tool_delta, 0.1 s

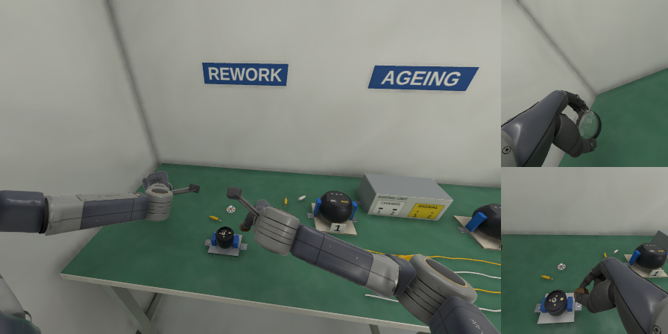R -12 457 392, -49 84 25, 46 0 89, 0, tips 15 36 124, 16 58 126, 7 44 65, -10 41 57, -21 41 52. L -312 474 559, -23 85 48, 37 53 -76, 51, tips 13 -13 124, 24 -79 125, 6 -79 125, -10 -43 56, -22 -41 51. Base. Camera 1373, 0 56 83, 100 0 0

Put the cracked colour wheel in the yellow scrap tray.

R458512472495498508501t501508497i501492497m500501498r500500500l500500499 L500500500500500500485t504464491i497519496m500519495r500501500l500500500 B500500500
